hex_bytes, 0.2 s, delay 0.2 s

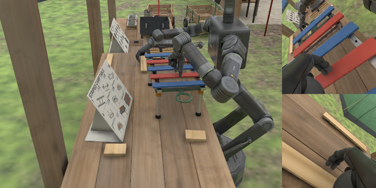R 9 881 2019, -3 100 0, -100 -3 -1, 58, tips 15 10 125, 24 83 126, 6 83 126, -10 40 66, -21 39 60. L 194 669 1368, 0 99 -10, 8 -10 -99, 58, tips 15 -10 124, 24 -83 125, 6 -84 125, -10 -40 66, -22 -39 60. Base. Camera 1717, -1 51 86, 100 1 0

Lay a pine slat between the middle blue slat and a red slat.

80380080E800800800B8B8008047FB80180C7FB80081A7FC800800800800800800800800800800800800632800800800800800800800800800800800800800800800800800800
